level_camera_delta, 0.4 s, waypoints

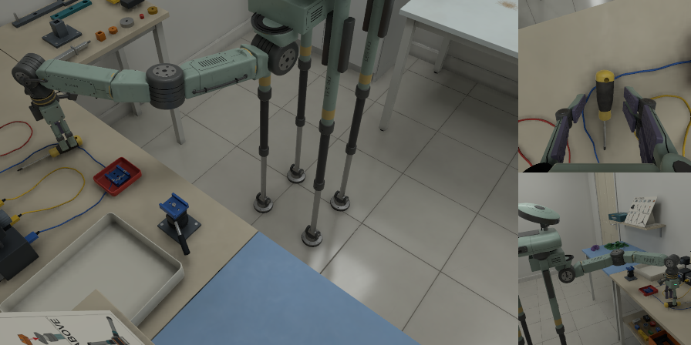R -608 971 971, 0 100 0, 59 0 -81, 62. Base. Camera 1025, -1 76 65, 100 1 0

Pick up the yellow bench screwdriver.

R500533500500500500500 B500500500
